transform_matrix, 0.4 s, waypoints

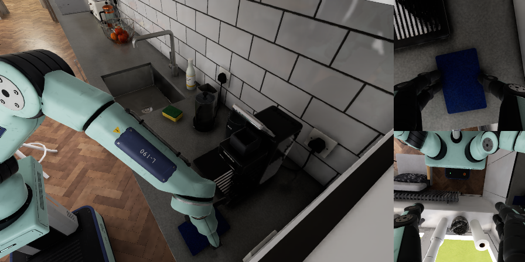R 366 46 532, 0 0 -100, 0 100 0, 152, tips 0 -92 177, 15 90 178, -15 90 178. L 462 701 25, 0 17 -99, 99 -15 -3, 81, tips 0 52 176, 15 -51 178, -15 -51 178. Camera 612 560 678, -57 38 -73, 55 83 1
right matrix: -1.000 0.002 -0.001 0.366 0.002 1.000 0.002 0.046 0.001 0.002 -1.000 0.532; gripper: 0.152; thumb: 0.000 -0.092 0.177; index: 0.015 0.090 0.178; middle: -0.015 0.090 0.178
left matrix: 0.148 0.989 -0.002 0.462 0.975 -0.146 0.170 0.701 0.168 -0.027 -0.985 0.025; gripper: 0.081; thumb: 0.000 0.052 0.176; index: 0.015 -0.051 0.178; middle: -0.015 -0.051 0.178

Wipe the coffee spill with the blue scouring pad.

right matrix: -1.000 0.002 0.000 0.366 0.002 1.000 0.002 0.046 0.000 0.002 -1.000 0.532
left matrix: 0.148 0.989 -0.010 0.376 0.975 -0.144 0.170 0.700 0.167 -0.035 -0.985 0.022; gripper: 0.082; thumb: 0.000 0.054 0.176
